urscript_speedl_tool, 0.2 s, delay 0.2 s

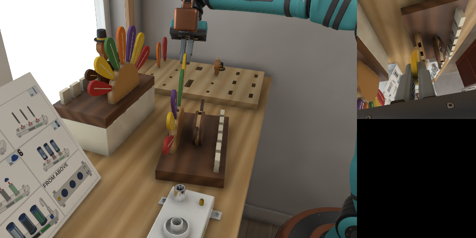R 30 357 952, -10 75 -65, 99 -1 -17, 7. Base. Camera 554, 1 51 86, 100 -3 0

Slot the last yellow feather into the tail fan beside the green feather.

speedl(in_tool([-0.005, 0.000, 0.024, 0.00, 0.00, 0.00]), a=5)
rq_move(254)
set_base([0.000, 0.000, 0.00])
